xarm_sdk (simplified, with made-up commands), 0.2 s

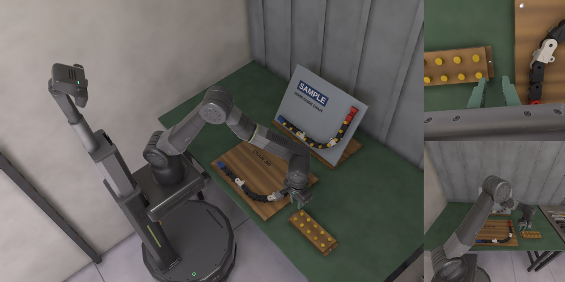R 359 -518 70, 0 0 -100, 1 100 0, 26. Base. Camera -204 -1047 1393, 29 59 -76, 80 -59 -15
arm.set_servo_cartesian([359.1, -518.3, 69.8, 179.7, 0.1, 179.6])
arm.set_gripper_position(200)
base.move(0.0, 0.0, 0.0)

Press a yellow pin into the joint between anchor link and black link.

arm.set_servo_cartesian([328.8, -542.7, 63.4, 179.9, -0.1, 179.6])
base.move(0.0, 0.1, 0.0)
